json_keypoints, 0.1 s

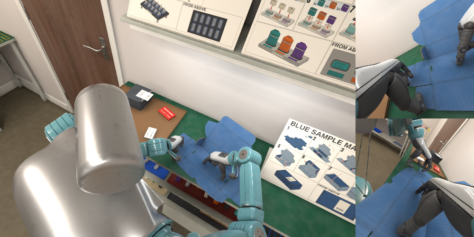R 488 -78 844, -16 1 -99, 2 100 1, 67, tips 16 -10 122, 15 99 125, 6 43 74. L 442 94 843, 18 -17 -97, -90 -42 -9, 30, tips 16 -16 107, 16 -78 107, 6 -44 74. Base. Camera 17 -292 1741, 48 46 -75, 72 -69 3
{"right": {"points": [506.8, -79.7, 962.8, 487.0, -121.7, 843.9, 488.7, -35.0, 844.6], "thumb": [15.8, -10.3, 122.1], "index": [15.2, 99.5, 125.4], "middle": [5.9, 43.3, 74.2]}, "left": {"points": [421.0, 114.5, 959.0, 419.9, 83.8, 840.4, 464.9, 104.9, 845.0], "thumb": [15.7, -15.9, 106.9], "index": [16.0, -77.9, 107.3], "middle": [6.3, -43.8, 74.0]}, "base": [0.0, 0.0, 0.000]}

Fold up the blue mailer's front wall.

{"right": {"points": [506.9, -80.9, 950.9, 486.8, -117.1, 832.6, 487.4, -44.8, 832.5], "thumb": [7.0, -6.4, 121.9], "index": [15.4, 90.1, 127.2], "middle": [5.9, 43.3, 74.1]}, "left": {"points": [419.5, 109.0, 961.9, 415.1, 80.8, 842.6, 462.3, 96.9, 847.6], "thumb": [15.1, -16.1, 106.6], "index": [16.0, -78.0, 107.3], "middle": [6.3, -43.8, 74.1]}, "base": [0.0, 0.1, 0.000]}
